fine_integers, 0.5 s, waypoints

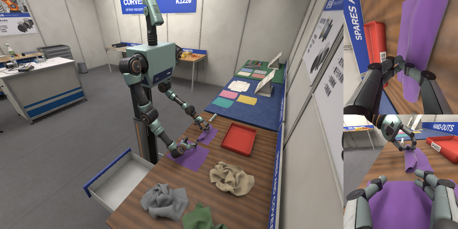R 364 15 850, 0 95 -31, 100 0 0, 60, tips 0 -39 146, 12 37 146, -12 37 146. L 421 221 849, 77 0 -64, -64 0 -77, 0, tips 0 4 144, 12 -4 146, -12 -4 147. Base. Camera 744 -845 1716, -46 70 -55, 84 54 -2
36409,1474,84993,-14356,-14382,-10420,5956,0,-3921,14555,1151,3745,14644,-1152,3745,14637,42065,22064,84890,-17030,16984,-7931,0,0,440,14433,1151,-355,14647,-1151,-369,14658,0,0,0

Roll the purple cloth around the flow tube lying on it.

36410,1475,84995,-14351,-14380,-10424,6020,0,-3947,14557,1152,3850,14635,-1152,3719,14629,42138,22039,84172,-17035,16987,-7927,41,0,-92,14219,1152,441,14448,-1151,127,14461,21,7,-1
